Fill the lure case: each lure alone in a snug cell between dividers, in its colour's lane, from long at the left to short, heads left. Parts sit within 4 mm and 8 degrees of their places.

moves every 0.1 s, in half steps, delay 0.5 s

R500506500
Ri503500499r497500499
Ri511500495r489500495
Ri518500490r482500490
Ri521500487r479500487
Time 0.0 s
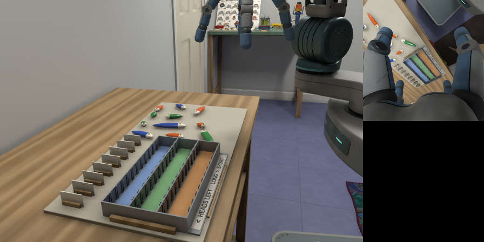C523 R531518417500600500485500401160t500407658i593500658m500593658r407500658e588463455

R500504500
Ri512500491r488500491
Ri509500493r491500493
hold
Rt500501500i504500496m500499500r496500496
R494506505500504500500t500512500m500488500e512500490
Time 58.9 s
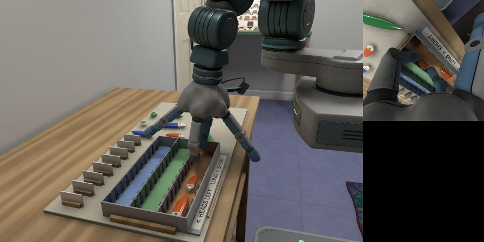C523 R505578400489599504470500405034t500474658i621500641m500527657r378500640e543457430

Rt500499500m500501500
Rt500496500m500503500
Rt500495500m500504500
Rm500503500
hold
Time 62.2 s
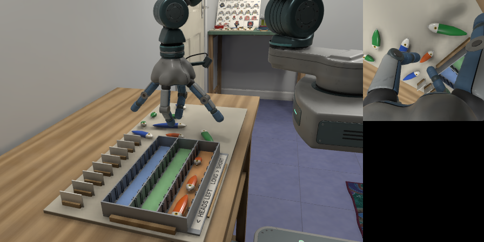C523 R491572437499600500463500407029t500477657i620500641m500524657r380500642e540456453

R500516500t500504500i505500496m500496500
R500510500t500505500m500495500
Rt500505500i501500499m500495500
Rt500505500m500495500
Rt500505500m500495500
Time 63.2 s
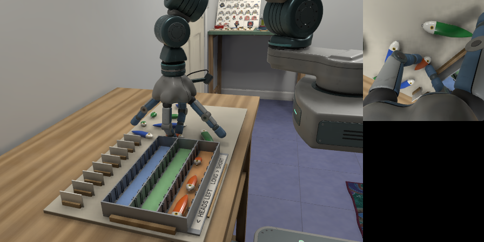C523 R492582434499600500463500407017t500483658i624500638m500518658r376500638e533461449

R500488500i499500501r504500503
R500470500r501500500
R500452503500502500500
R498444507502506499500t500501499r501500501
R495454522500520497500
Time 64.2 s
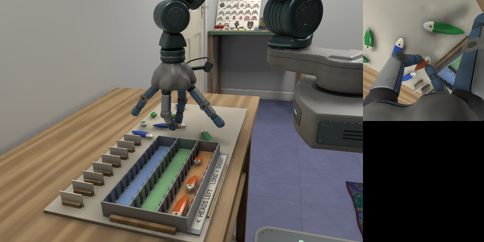C523 R492575434499600500462500408016t500484658i620500642m500518658r381500642e539456451

R484502589500584500500
R485502591500584500500
R485502591501584502500
R485502591501584502500
R487502590500584500500
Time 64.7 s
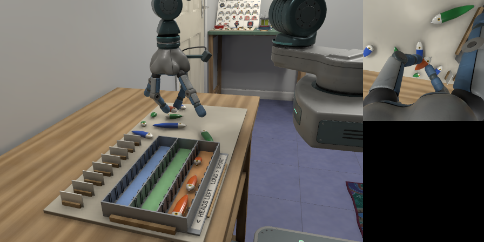C523 R489569449500600500423500436016t500483657i620500642m500518657r382500643e542456460

R484504589500584500500
R484514589500584500500
R484522587501582502500
R488532578501572502500
R490538563501558502500
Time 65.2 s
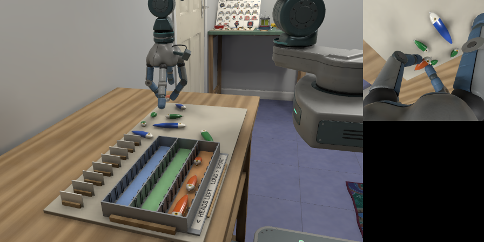C523 R485569475500600500401500516016t500483657i620500642m500518657r382500643e540458469

R492542541500538500500
R495540519500520500500
R498532507
R500522503501502502500
R500514500
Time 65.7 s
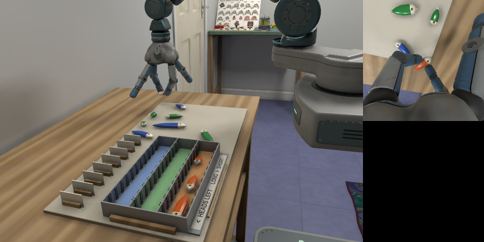C523 R481573498500600500438500579016t500483657i620500642m500518657r382500643e534463480

R502510499
Rt500501500m500499500
Rt500499500m500501500
Rt500497500m500504500
Rt500494500m500506500
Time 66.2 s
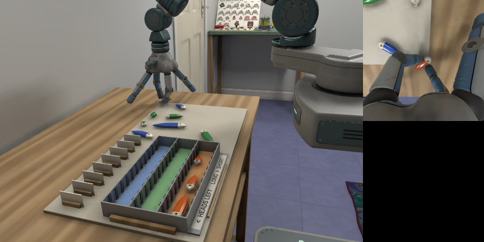C523 R480581504500600499455500589016t500483657i620500642m500518657r382500643e529468484

Rt500494500i502500498r497500498
Ri503500497m500503500r496500496
Rm500501500r495500496
Ri502500498
Rr498500498
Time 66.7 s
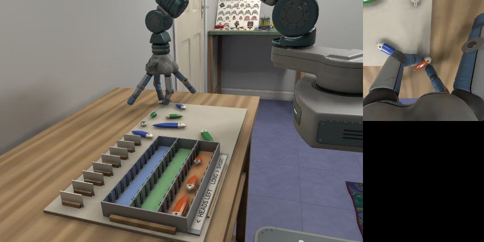C523 R480582504500600500455500589018t500482658i620500642m500519658r382500643e529469484

Ri501500499
Rr499500499
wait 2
R500488500e510496499
R500476500e516490497
R500472500500492500500e516488497
R501476502502480499500t500494500m500506500
R503488503502460499500t500483500m500518500
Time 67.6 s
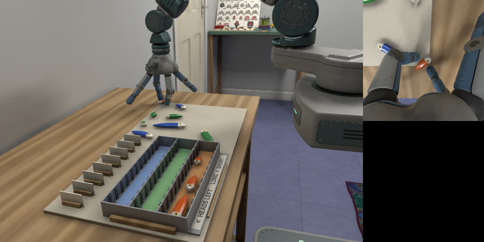C523 R480582504500600500455500589029t500476658i624500639m500524658r376500639e529469484

R503496503502444499500t500483500m500518500
R504502505502430499500
R504502505502422499500
R505502506502418499500
R504502505502418499500
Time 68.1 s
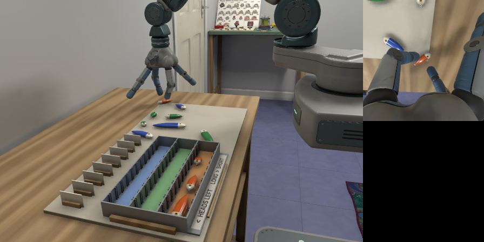C523 R480577504500600500449500586031t500475658i624500639m500525658r376500639e532467483

R504502505502418499500
R505502506502420499500
R505504506503424500500
R504506505501434502500
R503506500500454500500
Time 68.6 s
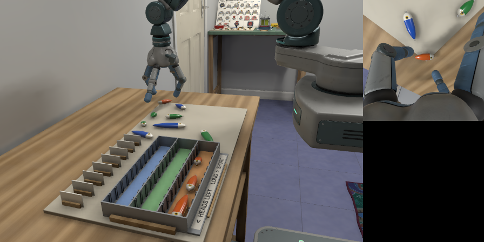C523 R481576505500600502405500531066t500458658i624500638m500543658r376500639e533467484

R503508503502474499500
R501506502500486500500
R500504500500494500500
hold
hold
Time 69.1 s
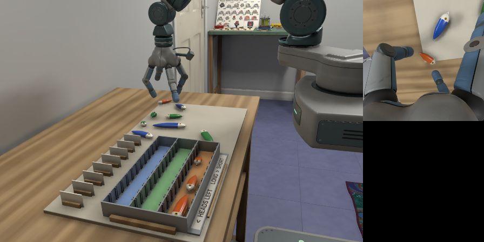C523 R482577507499600503406500466066t500458658i624500638m500543658r376500639e535467484

R494518490
R487532482
R490532485e490516498
R496520495t500505500m500494500
R501512502
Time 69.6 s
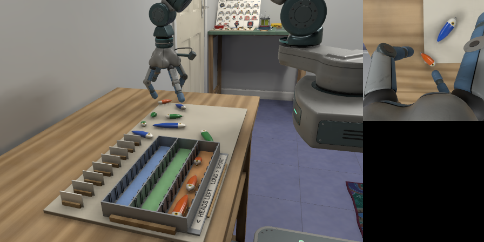C523 R482577507499600503410500457066t500458658i624500638m500543658r376500639e536467485

Rt500505500m500494500
Rt500502499m500498499
R501502502i499500501m500498499r501500500
Rr501500501
Rt500501500r502500502
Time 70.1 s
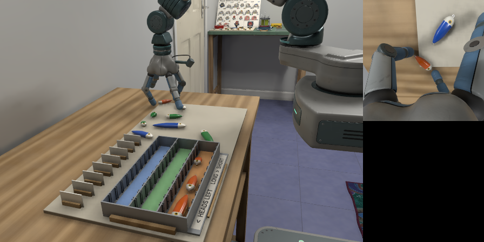C523 R481583504499600503410500457064t500459658i624500638m500542658r376500639e533471484

Ri499500501r502500502
hold
hold
R500486500
R502468499
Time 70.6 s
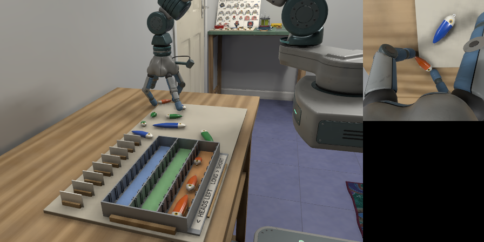C523 R481583504499600503410500457056t500463657i623500639m500537657r377500639e532471485

R508448488501498502500
R518440472500494500500
R536450443500488500500
R551466418500480500500
R558484399500476500500
R561496389499474498500
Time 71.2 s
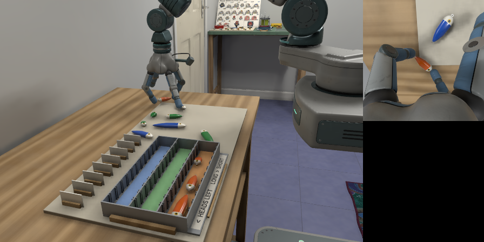C523 R481581504499600503410500457056t500463657i622500640m500537657r379500641e534469484

R560502382499474498500
R557502379499474498500
R553502377500474497500
R547504376500474497500
R539504373499474498500
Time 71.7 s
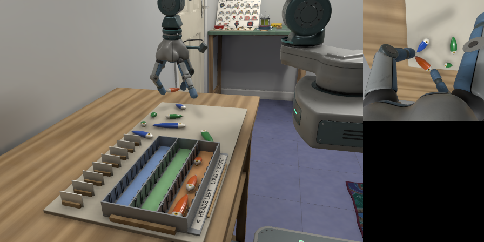C523 R491568488497600504416499446056t500463657i622500640m500537657r379500641e547457475

R532502371499474498500
R527502370499474498500
R518502370499472498500
R510504369499472498500e479508447
R500506369498474501500
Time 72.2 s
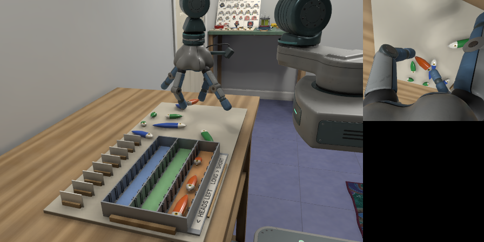C523 R505569456497600504431500427056t500463657i622500640m500537657r379500641e556451463

R493512377498476501500
R485518389500478500500
R485520421499484498500
R488516452497490500500
R493510480
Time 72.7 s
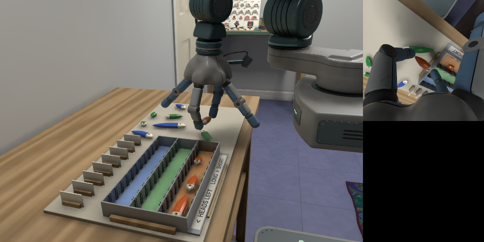C523 R511569421497600503451501413056t500463657i622500640m500537657r379500641e553451449

hold
R500502500m500499500
hold
R500502500
hold
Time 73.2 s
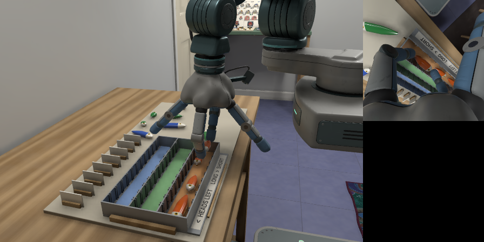C523 R509572398496600502466501406056t500463657i622500640m500537657r379500641e544455433

hold
R500514500i499500501m500497499r501500501
R500528500500498500500t500502500
R500536500i498500502
R500534500
R501526502
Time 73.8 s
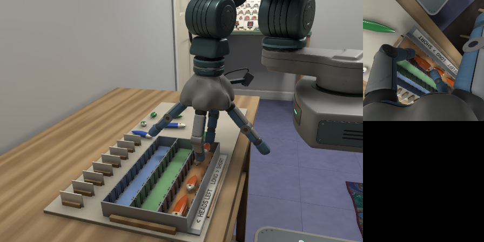C523 R509573396496600501467500406056t500463657i622500640m500538657r379500641e544456432

R500518500m500497499
R500512500
R500508500m500498500
R500506500t500501500m500499500
Rt500499500m500501500
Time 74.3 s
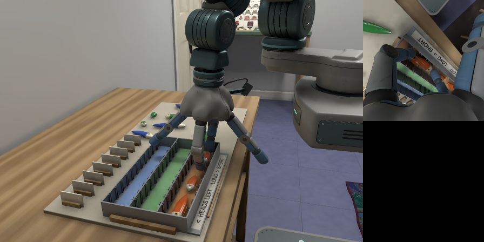C523 R508579396496600501468500405055t500463658i620500641m500537657r380500642e541458429

Rt500496500m500503500
Rm500503500
Rm500502500
R500500500
R500486500
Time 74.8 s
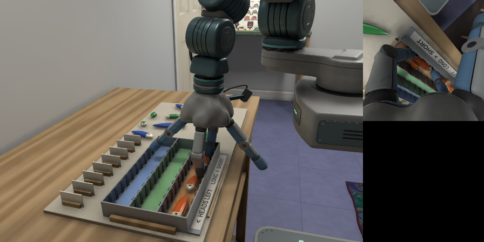C523 R508581396496600501468500405055t500463658i620500642m500537657r380500642e540459427

R500470500t500499500i501500499r499500499
R500458500i503500498r497500498
R500456500503500500500t500505500i504500496m500495500r496500496
R496470501504498499500
R493488501506498498500t500505500m500495500
